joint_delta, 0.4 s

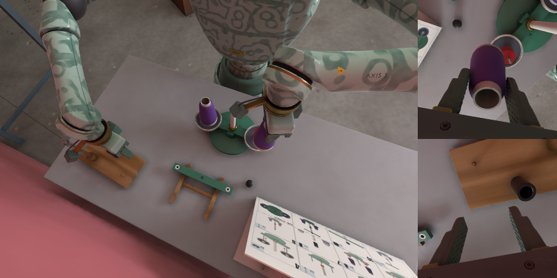R joints 103 25 -111 65 126 -84 70, 623 -193 103, 0 2 -100, -12 -99 -2, 56. L joints 116 48 -99 119 131 -105 37, 449 196 230, 1 0 -100, -91 -42 -1, 46. Torso joints 242. Base. Camera 701 192 748, -31 -22 -93, -41 91 -8

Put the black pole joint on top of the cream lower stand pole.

R494547487466507510445500 L514500482500498515490490 B500500500
